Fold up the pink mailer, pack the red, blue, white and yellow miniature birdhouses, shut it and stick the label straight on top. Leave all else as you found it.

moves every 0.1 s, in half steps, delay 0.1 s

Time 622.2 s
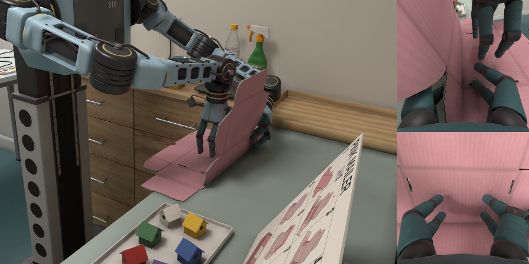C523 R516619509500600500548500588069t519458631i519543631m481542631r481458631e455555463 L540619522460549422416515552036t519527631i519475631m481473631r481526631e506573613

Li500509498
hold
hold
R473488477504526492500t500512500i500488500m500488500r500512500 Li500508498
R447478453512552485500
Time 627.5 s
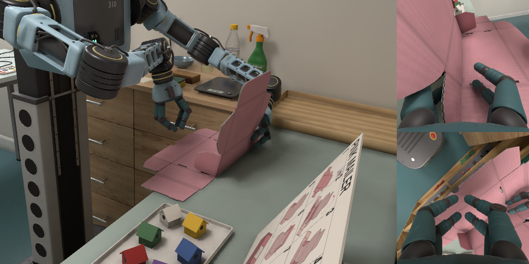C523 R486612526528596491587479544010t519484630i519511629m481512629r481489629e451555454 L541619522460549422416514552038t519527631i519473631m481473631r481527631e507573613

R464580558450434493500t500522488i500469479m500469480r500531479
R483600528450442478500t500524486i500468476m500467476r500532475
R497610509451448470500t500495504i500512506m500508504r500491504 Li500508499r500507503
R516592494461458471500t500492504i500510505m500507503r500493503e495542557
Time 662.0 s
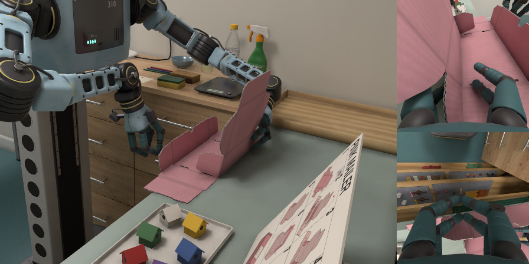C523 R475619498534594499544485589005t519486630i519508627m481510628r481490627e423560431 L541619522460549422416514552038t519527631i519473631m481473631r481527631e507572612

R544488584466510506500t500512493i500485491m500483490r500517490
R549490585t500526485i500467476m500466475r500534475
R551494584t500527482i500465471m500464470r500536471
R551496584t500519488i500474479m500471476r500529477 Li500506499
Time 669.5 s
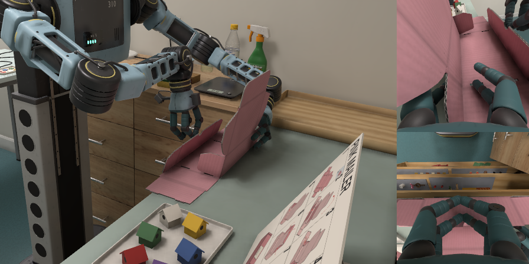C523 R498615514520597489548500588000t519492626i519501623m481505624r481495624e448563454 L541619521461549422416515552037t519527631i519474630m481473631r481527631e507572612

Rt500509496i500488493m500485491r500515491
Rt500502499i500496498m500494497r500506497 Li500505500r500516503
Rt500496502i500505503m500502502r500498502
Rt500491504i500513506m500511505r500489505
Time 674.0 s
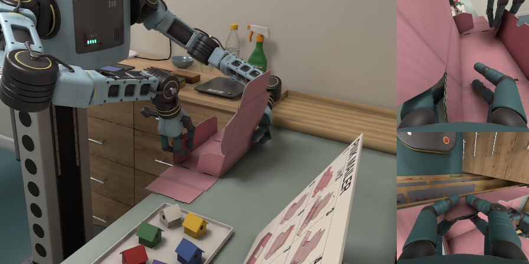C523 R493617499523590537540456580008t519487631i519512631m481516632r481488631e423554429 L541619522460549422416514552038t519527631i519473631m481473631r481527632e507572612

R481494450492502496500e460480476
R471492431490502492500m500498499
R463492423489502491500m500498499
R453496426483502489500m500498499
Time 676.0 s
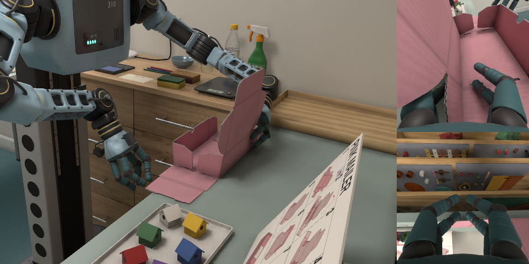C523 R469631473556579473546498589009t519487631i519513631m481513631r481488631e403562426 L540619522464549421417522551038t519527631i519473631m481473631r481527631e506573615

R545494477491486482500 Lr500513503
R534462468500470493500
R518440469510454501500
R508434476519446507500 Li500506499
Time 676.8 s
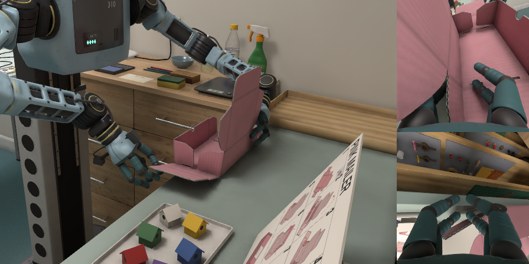C523 R476623468568573499512490599009t519487631i519513631m481514632r481488631e390548421 L540618522465548420417525551037t519527631i519473631m481473631r481526631e505573616

R523436513544460519500m500499499e512424492
R528436517545468520500m500499499e530436494 Lr500514502e496502498
R537434526544482523500e544458497
R544434540548498528500m500499500e548482497
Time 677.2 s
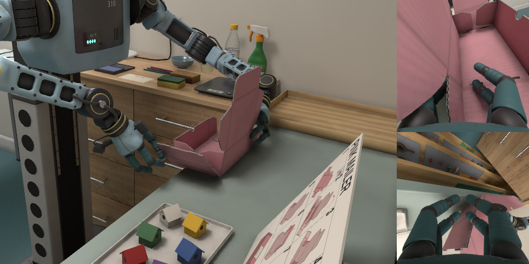C523 R478613470555577532490467594009t519487631i519513631m481513631r481488631e388536420 L540618522465548420417525551037t519527631i519473631m481473631r481526631e505572616

R554442545542514534500e567484499
R567460539532528541500
R577478525520538544500 L498520501
R585490515512544547500
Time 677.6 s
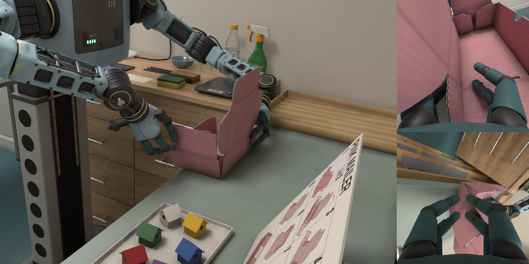C523 R486604477544576549502445584009t519487631i519513631m481512631r481488631e399532420 L540619522465549420418525551037t519527631i519473631m481473631r481526631e505572616

R569494509506536537500
R544496504503522522500m500502501
R518498502
Rm500501500
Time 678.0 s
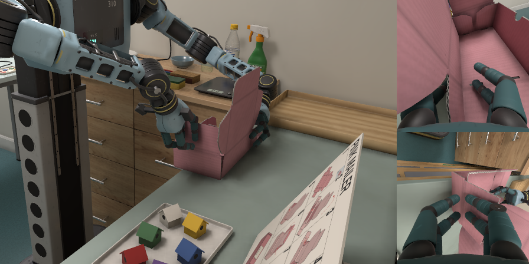C523 R497602479535582545531444577008t519487631i519512631m481512631r481488631e414528423 L540619522465549420418524551037t519527631i519473631m481473631r481526631e505572616

Lr500515502
hold
R504500502497500502500t500493500i500510501m500507500r500493500
R512496504489500509500t500481500i500524500m500519500r500481500
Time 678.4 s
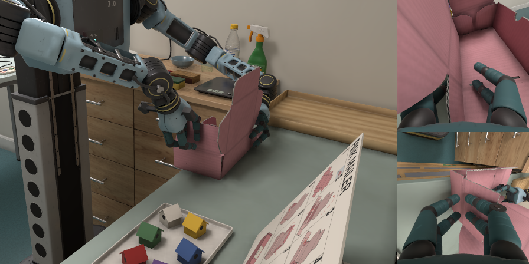C523 R497602478535582545533445577008t519487631i519512631m481513631r481487631e415528423 L540619522465549420418525551037t519527631i519473631m481473631r481526631e505572616

R523492506482500519500t500477500i500534499m500524500r500476500 Li500505499
R528492513473500525500i500532497m500519500r500481500e573454538
R526494521469502526500i500527497
R523500528464502522500i500520497
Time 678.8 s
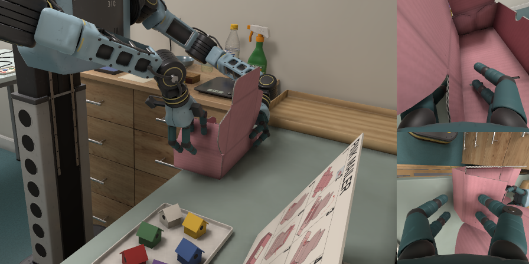C523 R500601479526590536537456582057t519465631i519538630m481534631r481466631e422525426 L540619522465549420418525551037t519527631i519473631m481473631r481526631e505572616

R520504530463504520500
R517512529463504517500i500506500
R514518529465504516500i500501501
R512522526468502514500i500497502
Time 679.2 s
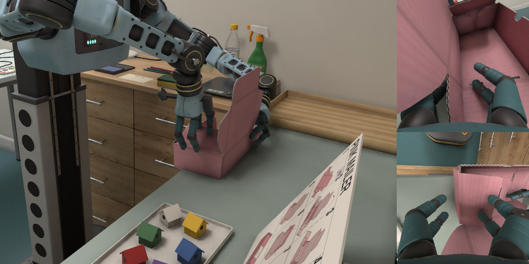C523 R503602483516597517543478588071t519463631i519551628m481537631r481463631e435518435 L540619522465549420418525551037t519527631i519473631m481473631r481526631e505573616

R510526522473502513500i500494502
R507530514478502510500i500493502
R504532509484502508500i500492502 Lr500516502
R503534505487500506500i500492502e528506532
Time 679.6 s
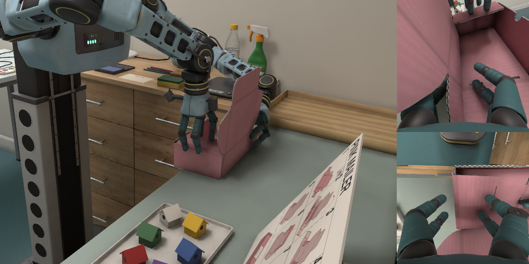C523 R504607486509600502545494589066t519463631i519546630m481537631r481463631e444516445 L540619522465549420418525551037t519527631i519473631m481473631r481526631e505573616

R502536503491500504500i500491501
R500540500494500506500i500492501
R499542496499500506500i500493500
R497542488502500506500i500494500
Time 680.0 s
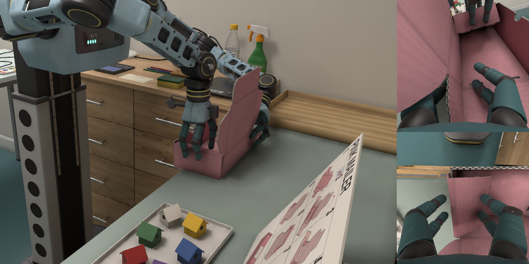C523 R505612487505600497545500589058t519463631i519538631m481537631r481463631e449518449 L540619522465549420418525551037t519527631i519473631m481473631r481526631e505572616

R494540484503500508500
R492540481503500508500
R492536481i500499500
R493526486502500503500i500500501
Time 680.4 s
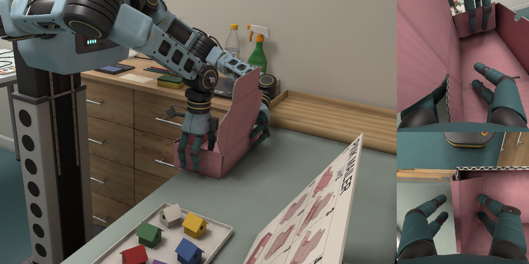C523 R504619484501600499545500589054t519463631i519534631m481537631r481463631e449523448 L540619522465549420418525551037t519527631i519473631m481473631r481526631e505572616

Ri500501500
hold
hold
Rt500501500m500499500r500501500
R501500497t500505500i500499500m500495500r500505500
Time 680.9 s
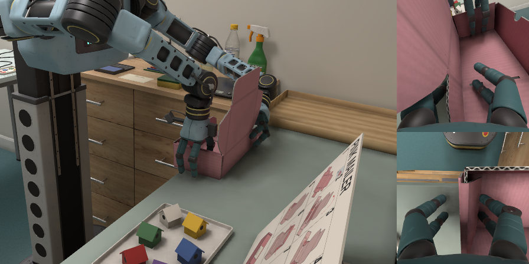C523 R503621483500600500545500589057t519463631i519536631m481537631r481463631e449525447 L540619522465549420418525551037t519527631i519473631m481473631r481526631e505572616

R501498494i500500499 Lr500517501
Rt500505500i500500499m500500499r500505500
Rt500505500i500499500m500501500r500505500
Rt500505500i500499500r500505500
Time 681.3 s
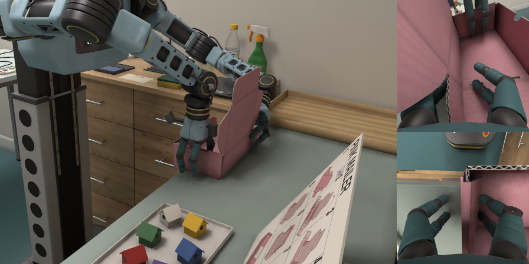C523 R503621482500600500545500589052t519469631i519537631m481537631r481468631e449525447 L540619522465549420418525551037t519527631i519473631m481473631r481527631e505572616

Rt500505500i500499500r500505500
Rt500505500i500499500r500505500
Rt500505500m500499500r500505500 Lr500517502
Rt500505500i500499500m500499500r500505500
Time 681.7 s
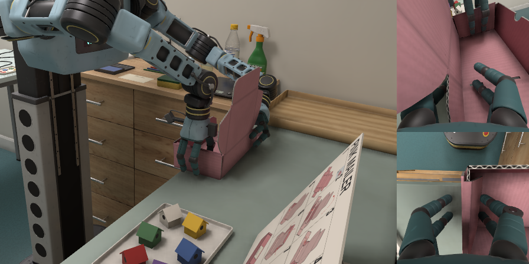C523 R503621482500600500545500589047t519475631i519538631m481538631r481473631e449525447 L540619522465548420418525551037t519527631i519473631m481473631r481527631e505573616

Rt500505500m500499500r500505500
Rt500505500m500499500r500505500
Rt500505500m500499500r500505500
Rt500505500m500499500r500505500
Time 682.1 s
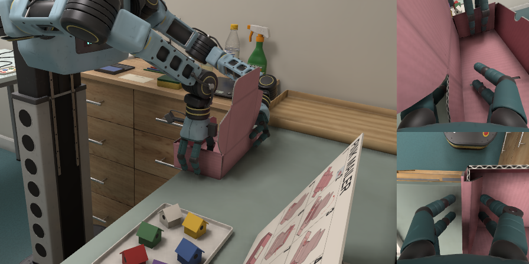C523 R503621482500600500545500589040t519481631i519538631m481538631r481479631e449525447 L540619522465548420418525551037t519527631i519473631m481473631r481527631e505573616

Rt500505500m500499500r500505500 Lr500517502
Rt500505500m500499500r500505500 Lr500517503
Rt500505500m500499500r500505500
Rt500505500m500499500r500505500
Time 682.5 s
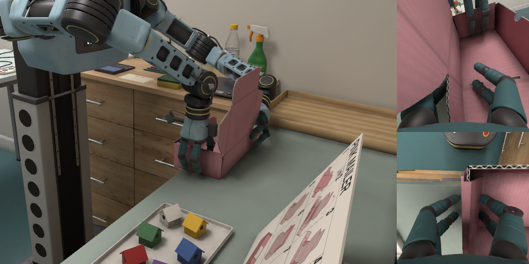C523 R503621482500600500545500589035t519487631i519538631m481538631r481484631e449525447 L540619522465548420418525551037t519527631i519473631m481473631r481527631e505573616

Rt500505500m500499500r500505500
Rt500505500m500499500r500505500 Li500505498
Rt500505500m500499500r500505500
Rt500504500m500499500r500505500
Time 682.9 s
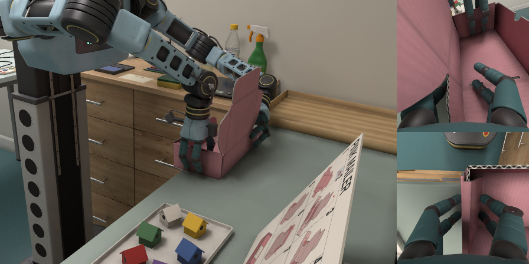C523 R503621482500600500545500589029t519492631i519538631m481538631r481490631e449525447 L540618522465549420418525551037t519527631i519473631m481473631r481526631e505572616

Rt500500499r500505500
R500502500t500507497i500490499m500490499r500508496 Li500505499
Rt500519489i500469492m500469492r500524484
Rt500528481i500452481m500452481r500537469
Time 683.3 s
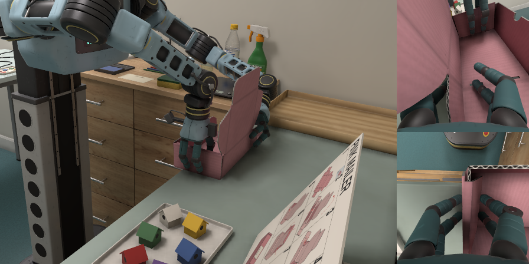C523 R503621482500600500545500589024t519495631i519535631m481535631r481495630e449525447 L540618522465549420418525551037t519527631i519473631m481473631r481526631e505572616

Rt500528478i500455478m500456478r500537465
Rt500523482i500468484m500469484r500532471
hold
Rt500522483 Lr500517502
Ri500468483 Li500505500
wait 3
R507498510t500512493i500483494m500483494r500518488
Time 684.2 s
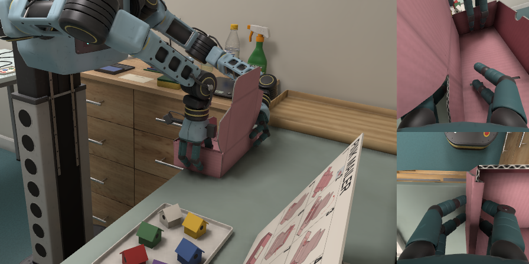C523 R502621481500600500545500589002t519502627i519520628m481520628r481501626e448525447 L540618522465549420418525551037t519527631i519474631m481473631r481527631e505572616

R508496512t500501500i500501500m500501500r500501500 Li500504499
R509496513t500498500i500502500m500502500r500498500
R509496513t500497499i500504500m500504500r500497499
R509496513t500488500i500508501m500508501r500489500
R508496512t500485501i500506502m500506502r500486501
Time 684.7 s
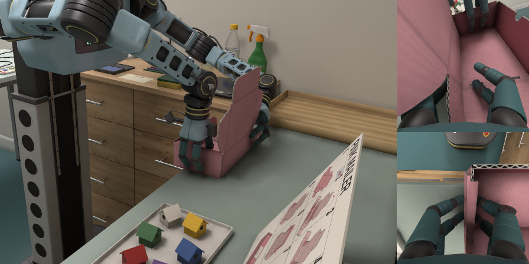C523 R503621482500600500545500589010t519496629i519522628m481522628r481495629e449525447 L540618522465549420418525551037t519527631i519474631m481473631r481527631e505572616

Rt500484501i500506502m500506502r500485501
R502494503i500505502m500504502r500487501
R500474500t500497501i500504502m500504502r500495501e496478501 Lr500517501
R500450500t500502501i500503502r500500501
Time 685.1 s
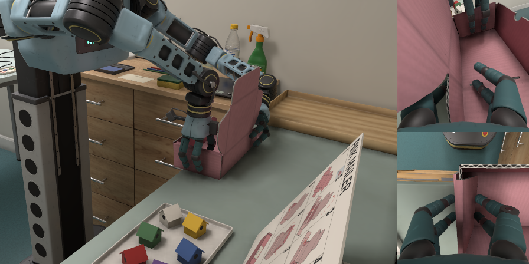C523 R504620484500600500545500589035t519479630i519530630m481529631r481480630e450525448 L540618522465549420418525551037t519527631i519474631m481473631r481526631e505572616

R500432500i500500501r500503501
R501426497
R499434491i500498499m500499500 Lr500517502
R499448484i500497499m500498499
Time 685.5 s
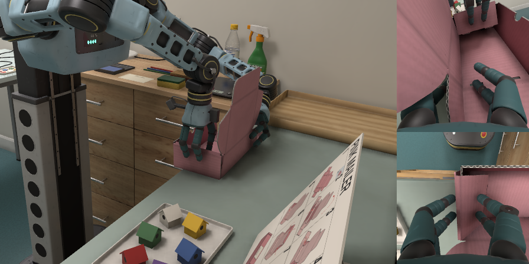C523 R503611484501600500545500589036t519480631i519533632m481533632r481480631e447519447 L540619522465548420418525551037t519527631i519474631m481473631r481527631e505573616

R500470478i500488499m500488499
R499492477t500507498i500489498m500489498r500510497 Li500504499
R499510481498498501500i500489497m500489497r500511496
R501518490t500507497i500491497m500491497r500511496
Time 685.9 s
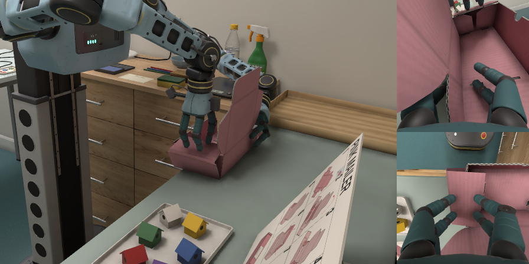C523 R503604480500600500545500589023t519483630i519523631m481523631r481484630e444517444 L540619522465549420418525551037t519527631i519473631m481473631r481527631e505573616

R501522497t500495501i500498501m500497501r500494502e506504506
R500520500
R500518500t500494502m500501503r500491503
Ri500504503m500503503
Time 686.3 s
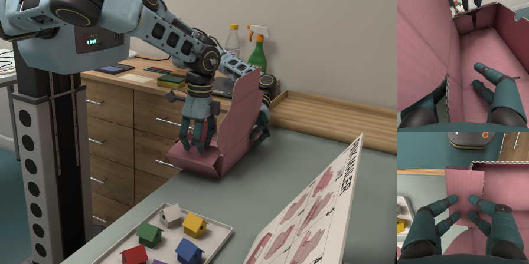C523 R503606480501600500544500590018t519483630i519517629m481517629r481485630e445517444 L540619522465549420418525551038t519527631i519473631m481473631r481527631e505573616

Ri500505503
R498518497499500503500i500506503m500505503
Ri500507503m500506503
Ri500508504m500507504
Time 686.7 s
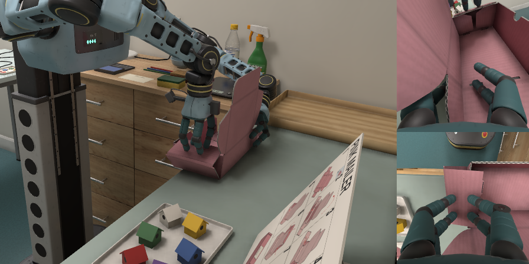C523 R503606480501600500544499590019t519481631i519516629m481516630r481481631e444517444 L540619522465548420418525551038t519527631i519473631m481473631r481526631e505573616

Ri500508504m500507504
Ri500509503m500507503
Ri500508503m500507503 Lr500518502
Ri500508502 Li500506498
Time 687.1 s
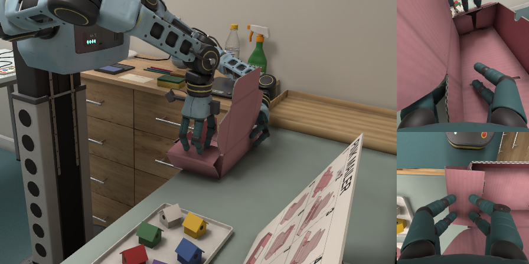C523 R503606480501600501544499590021t519481631i519518631m481518631r481481631e444517444 L540619522465548420418525551038t519527631i519473631m481473631r481526631e505573616

Lr500519502
R498502494 Lr500519503
R495480489 Li500506499
R491460482503500498500m500504501
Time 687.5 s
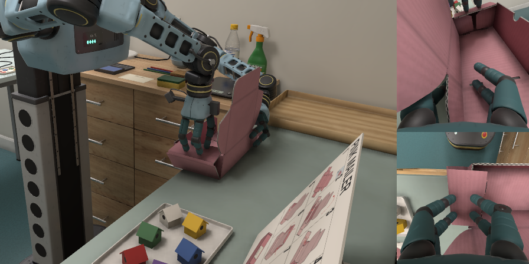C523 R503606479501600501544499590025t519481631i519522632m481522632r481481631e444517444 L540619522465549420418525551038t519527631i519473631m481473631r481526631e505573616

R486446478511500491500i500499500m500501500
R479446476521500484500i500495498m500497498
R477456472529500478500m500496498e415494437
R477464472534500475500 Lr500518502
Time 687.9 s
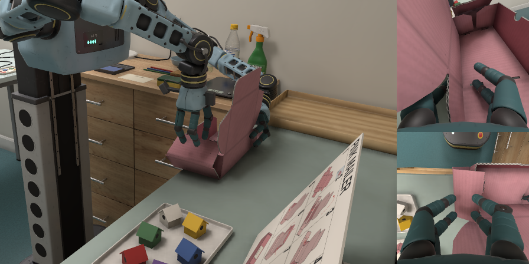C523 R500598476507599507544490589026t519481631i519523632m481522632r481481631e437514438 L540618522465549420418525551037t519527631i519473631m481473631r481527632e505572616

R477468472535500474500
R481476479529500478500i500499500
hold
R495496496
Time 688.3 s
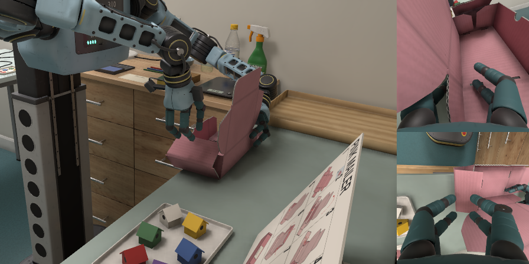C523 R497592472521594525541468585023t519481631i519520631m481520631r481481631e421516428 L540618522465549420418525551037t519527631i519473631m481473631r481527632e505573616

Lr500518501
hold
hold
hold
R502504499504500499500t500499500i500501500m500501500r500498500 Li500505499
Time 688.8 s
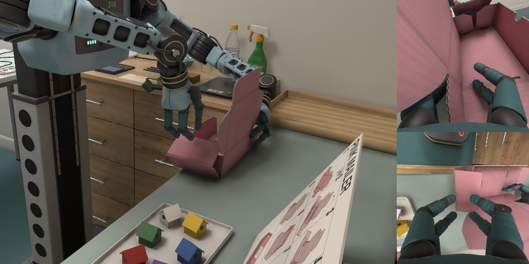C523 R497592472522594527541466585023t519481631i519520631m481520631r481481631e419517427 L540618522465549420418525551037t519527631i519473631m481473631r481527631e505573616

R497526492522496493500t500487500i500513500m500513500r500487500
R494554484543492486500t500484500i500516500m500516500r500484500
R489576476560490482500r500486500
R486586471567492477500t500493500
